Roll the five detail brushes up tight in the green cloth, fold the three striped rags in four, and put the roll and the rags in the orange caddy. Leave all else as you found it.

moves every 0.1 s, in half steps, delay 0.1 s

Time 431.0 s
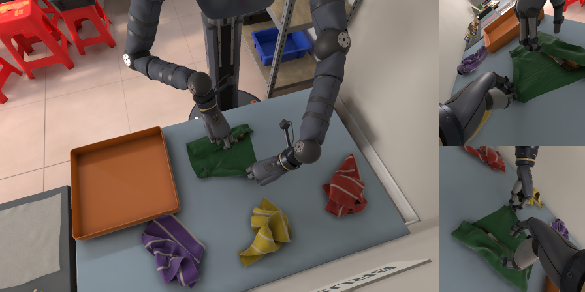C563 R494701357499600503554504416056t515511624i524582626m507583626r490540566l479539560e418668422 L526710328496599512595500530000t520447622i523431625m506445624r490457556l478458550e574635396

R477494466500466498500
R475494466499466498500
R475496466499466498500
R477496468499466498500
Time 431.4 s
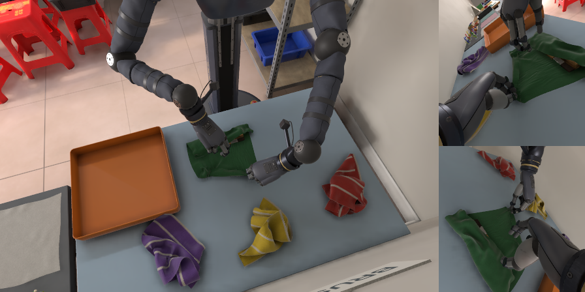C563 R489700350499600502574502433056t515511624i524582626m507583626r490540566l479539560e408660412 L526710328496599512595500530000t520447622i523431625m506445624r490457556l478458550e574635396

R477494468498466500500
R477494468498466500500
R479496468500468498500
R482496471500472498500
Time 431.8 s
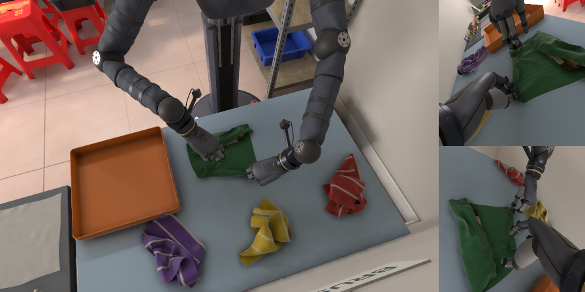C563 R484699342499600501589501454056t515511624i524582626m507583626r490540566l479539560e403653404 L526710328496599512595500530000t520447622i523431625m506445624r490457556l478458550e574635396

R486496480499480498500
R493498488499488498500
R497498495
R500498500500498500500
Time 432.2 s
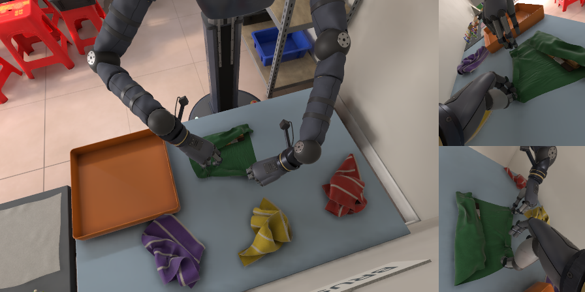C563 R481698337501600500595499469056t515511624i524582626m506583626r490540566l479539560e403650400 L526710328496599512595500530000t520447622i523431625m506445624r490457556l478458550e574636396

hold
hold
R500502502500504502500t500507500i500493500m500493500
R499504504501510502500t500512500i500488500m500488500
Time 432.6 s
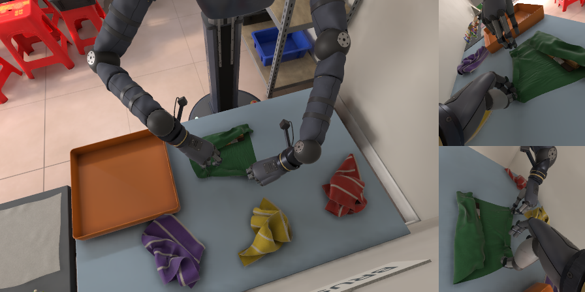C563 R481698337501600500595499470056t515511624i524582626m506583626r490540566l479539560e403649400 L526710328496599512595500530000t520447622i523431625m506445624r490457556l478458550e574635396

R501506506501516502500t500512500i500488500m500488500
R501506506501522502500t500511500i500487500m500487500
R500508508503526503500t500510500i500487500m500487500
R500508508503528503500t500510500i500494500m500492500
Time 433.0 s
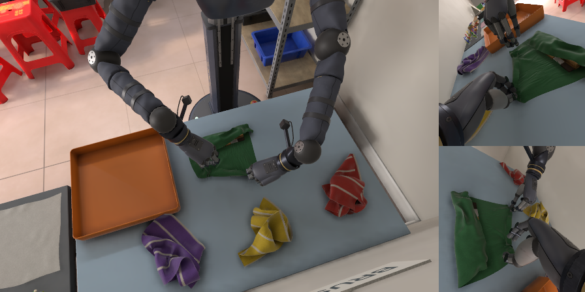C563 R481699338499600501591501459031t515523624i524569626m506569626r490540566l479539560e402650401 L526710328496599512595500530000t520447622i523431625m506445624r490457556l478458550e574635396

R500508508503528503500t500509500i500494500m500494500
R500508508503528503500t500502499i499497499m500497499
R500508508503528503500t500506498i499493498m500494498r500500498l500500498
R500508508503526503500t500501499i500498499m500498499r500500501l500500499
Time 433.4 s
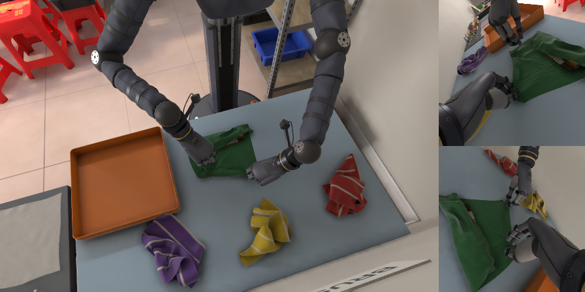C563 R480701340498600504580504441011t516534624i524560626m507559626r490540566l479539560e403653405 L526710328496599512595500530000t520447622i523431625m506445624r490457556l478458550e574635396

R500508508503526505500t500507499i500497500m500497499r500500499
R500508508503528505500t501510497i499497499m499497498r500500497l500500498
R500508508503528503500t501512496i499495498m499495498r500500497l501500497
R500508508503526503500t499496502i501503501m500503502r500500502l500500501
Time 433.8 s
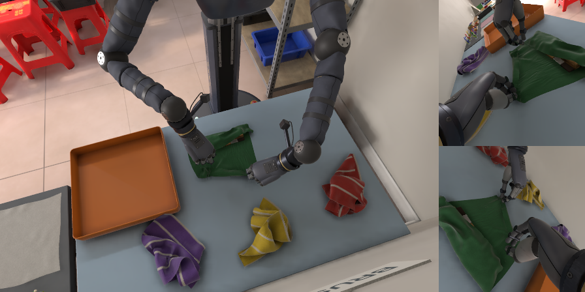C563 R480703342496600508566508426001t516540623i523555625m506555624r490540564l479539558e406657409 L526710328496599512595500530000t520447622i523431625m506445624r490457556l478458550e574635396

R500508508503526505500r500500502l500500502
R498508508503526505500r500500502l500500503
R499510506503520503500m500502500r500500501
R501512506501516502500
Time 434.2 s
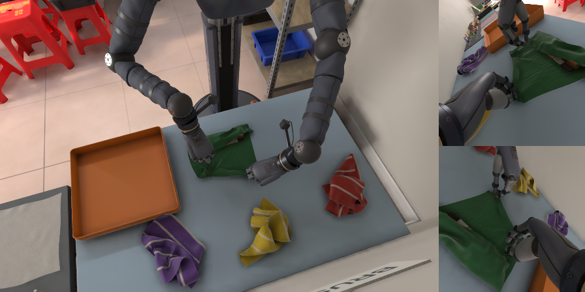C563 R480705344496599511550512414006t515537624i524558625m506558626r490540565l479539559e409661412 L526710328496599512595500530000t520447622i523431625m506445624r490457556l478458550e574635396

R499514504501512502500
R501516504501508502500
R501516504501508502500
R499516504500508500500
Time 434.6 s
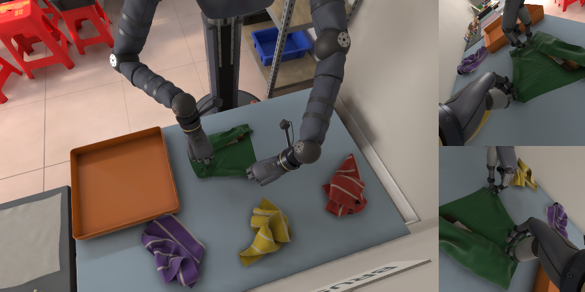C563 R480708345496599513541513410008t515536625i524558626m506559625r490540566l479539560e412663414 L526710328496599512595500530000t520447622i523431625m506445624r490457556l478458550e574635396

R499514504500506500500
R500510502501504502500
hold
R500502500500502500500 L500500500
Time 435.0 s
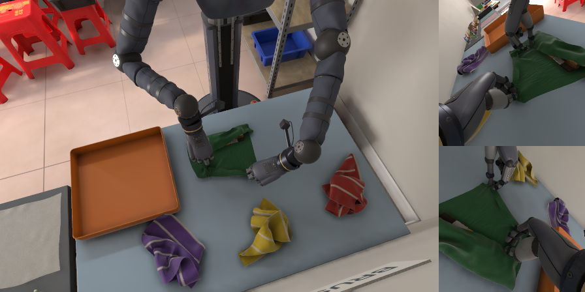C563 R480711346495599514537515408008t515536625i524558626m506559625r490540566l479539560e414664415 L526710328496599512595500530000t520447622i523431625m506445624r490457556l478458550e574635396

hold
hold
hold
R500502500498500500500
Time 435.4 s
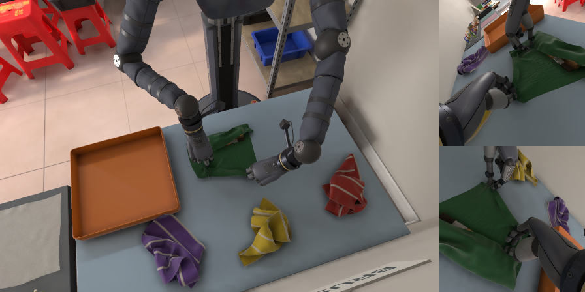C563 R480711346496599514536515408008t515536625i524558626m506559625r490540566l479539560e414664416 L526710328496599512595500530000t520447622i523431625m506445624r490457556l478458550e574636396

R500504502496500499500
R500506502494500499500
R500506502492500498500
R500508502494500499500
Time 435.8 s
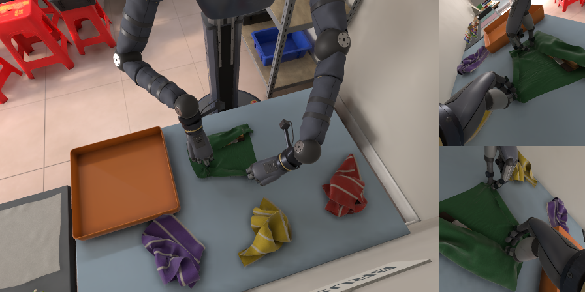C563 R480712346496599510536511407007t515536625i524558625m506559625r490540566l479539560e413664417 L526710328496599512595500530000t520447622i523431625m506445624r490457556l478458550e574636396

Ri500501500
hold
hold
Rt501490499i500511500m500509500
R500506500500500500500t501479499i499522500m500520500
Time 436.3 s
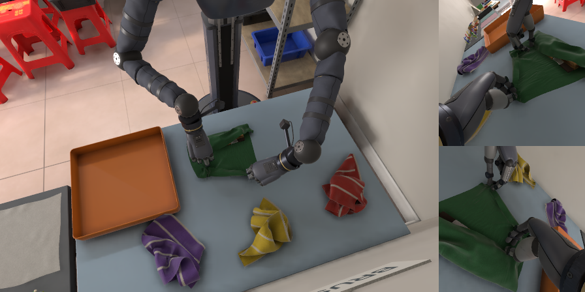C563 R480712345497600508536509407007t515536625i524557625m506558625r490540566l479539560e413665418 L526710328496599512595500530000t520447622i523431625m506445624r490457556l478458550e574636396

R500506498t501476498i499526500m500523500
R501506496t500482499i499523500m500520500
R501508494500500500500t500487500i499518500m500514501
R501508494t499493501i500509501m500507501
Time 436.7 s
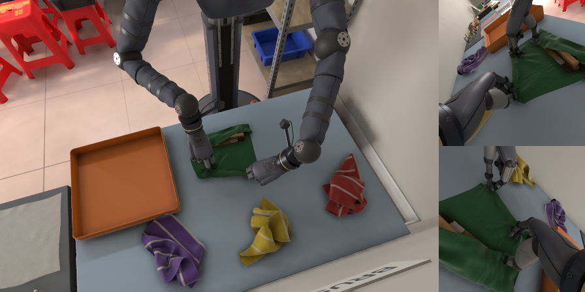C563 R480712345498600508536508407045t516518622i522577624m506579624r490540566l479539560e413665418 L526710328496599512595500530000t520447622i523431625m506445624r490457556l478458550e574635396

R501506496500500500500t500504501i501497501m500497501r500500499l500500499
R501506496t500512500i501492501m500493500r500500497l500500497
R501508496500500500500t501515499i501491500m500491500l501500497
R501508496i500493500r500500497
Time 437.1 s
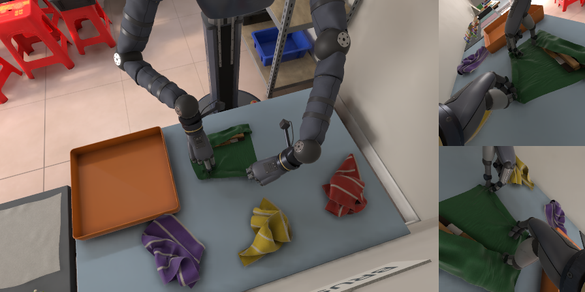C563 R481712344498600506536507407038t516523623i523575625m506576624r490540564l479539558e414665418 L526710328496599512595500530000t520447622i523431625m506445624r490457556l478458550e574636396

R500506498500500502500t500507499i500494500m500495500r500500497l501501497
R500506498t499489502i501504501m500503501r500500502l500500502
R500508498i501506501r500500502l500500502
R502508499500500500500i501508501
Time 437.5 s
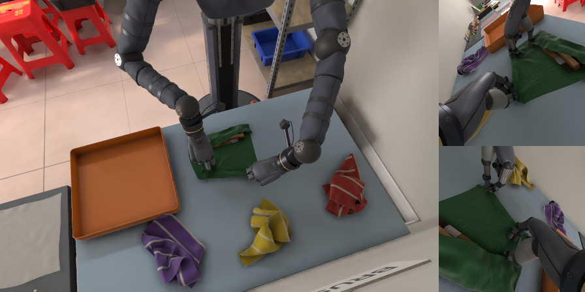C563 R481712343498600505536506407030t515526624i523570624m506572624r490540563l479539557e414665418 L526710328496599512595500530000t520447622i523431625m506445624r490457556l478458550e574636396

R502508499i501508501m500503501r500500502l500500502
Ri501508501m500503501
hold
R500508500i501507501m501503501
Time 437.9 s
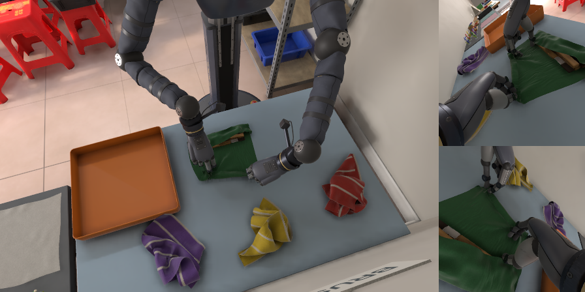C563 R481712342498600504536505407041t515518625i524574625m506574625r490540566l479539559e414665418 L526710328496599512595500530000t520447622i523431625m506445624r490457556l478458550e574635396

hold
hold
Rm500502501
Ri501504501
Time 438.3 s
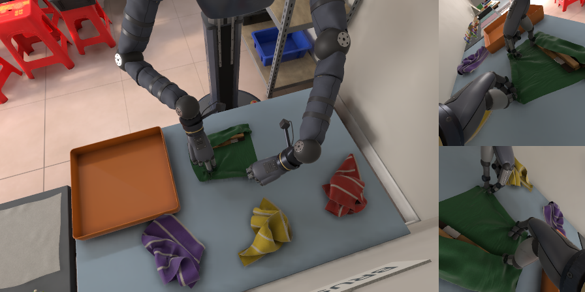C563 R481712342498600504536504407043t515518625i524576625m507575625r490540566l479539559e414665418 L526710328496599512595500530000t520447622i523431625m506445624r490457556l478458550e574636396

Rt500505500i500499501m500497501
R500504502i500496500m500495500
R500500502502500500500t500505500i500494500m500495500
R500492502500500500500t500500499i500497500m500499500
R500482502498500500500t500506499i500496499m500497499
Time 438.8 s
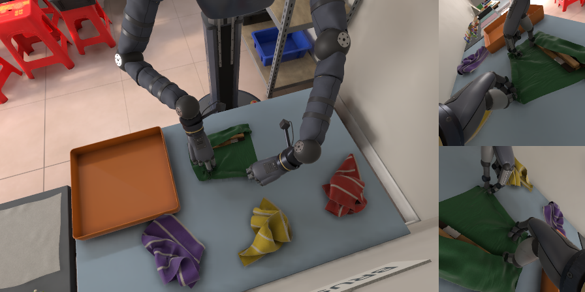C563 R482712342498600504536505407035t515523625i524573626m507572626r490540566l479539559e414665418 L526710328496599512595500530000t520447622i523431625m506445624r490457556l478458550e574636396

R500478500496498499500t501511498i499495499m499494498r500500498l500500498
R501476502496498499500t501515497i499493498m499492497r500500497l501500497
R503478507494500499500t500497501i500500501m500501501r500500501l500500501
R505482513493500496500l500500502
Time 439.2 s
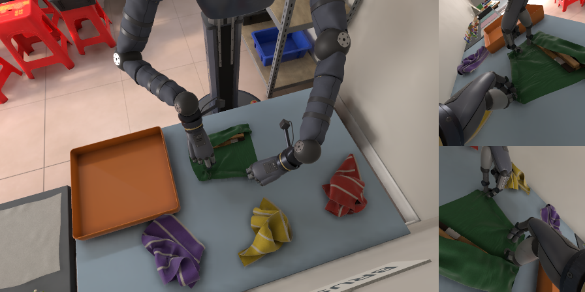C563 R482707343499600502537502407019t516532623i523567625m506566624r490540564l479539558e413665418 L526710328496599512595500530000t520447622i523431625m506445624r490457556l478458550e574635396

R511488525489500495500r500500502l500500502
R517492535487502495500m500501500
R521494542485500494500
R521496542483500494500
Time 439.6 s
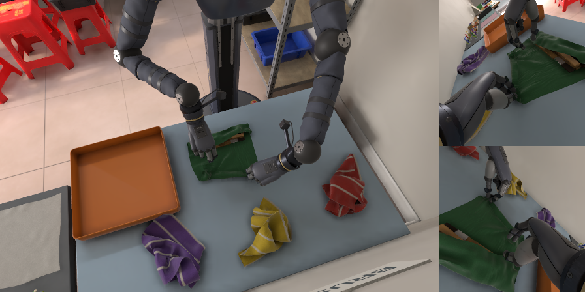C563 R484704347502600494536494407030t515525624i524570626m506570626r491540566l479539560e412665424 L526710328496599512595500530000t520447622i523431625m506445624r490457556l478458550e574635396

R519498541482500496500
R519496541482502496500
R521496542483502494500
R521496544483500494500
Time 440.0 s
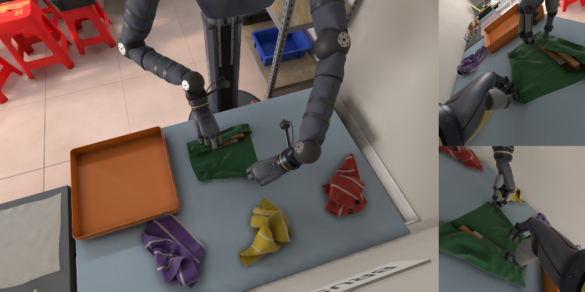C563 R488703356506598481535481408030t515525625i524570626m506569625r491540566l479539560e414667437 L526710328496599512595500530000t520447622i523431625m506445624r490457556l478458550e574635396

R519496543485500494500
R519496541485500494500
R520498539483500494500
R518500539484500496500e521492562
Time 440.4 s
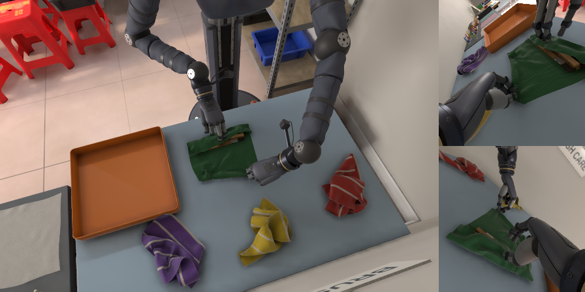C563 R493702364510595470534468411030t515525625i524570626m506569625r491540566l479539560e417666451 L526710328496599512595500530000t520447622i523431625m506445624r490457556l478458550e574635396

R516506530488502497500e517492549
R512512521493502496500e517494535
R507518512e513498524
R504522507e511500515
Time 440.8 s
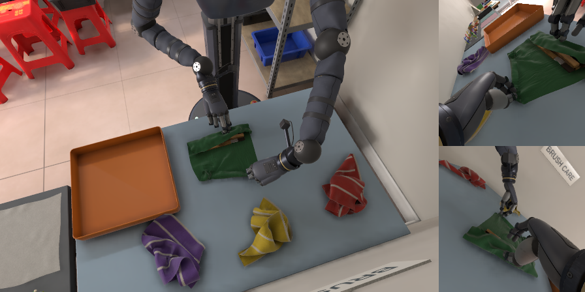C563 R496703371512591461532459415030t515525625i524570626m506569625r491540566l479539560e421665462 L526710328496599512595500530000t520447622i523431625m506445624r490457556l478458550e574635396

R503522505
R503522505
R503518503
R504514501
